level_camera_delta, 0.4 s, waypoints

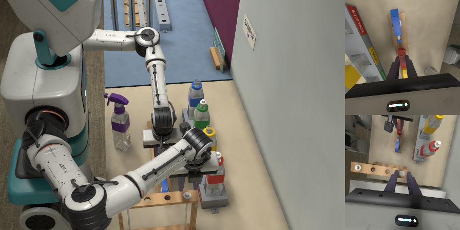R 65 975 737, -3 97 25, 99 0 13, 32. L -20 1152 993, -2 98 20, -99 0 -12, 20. Base. Camera 1241, 1 68 73, 100 -2 0

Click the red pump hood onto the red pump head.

R500500500 L500510500500500500491 B500500500
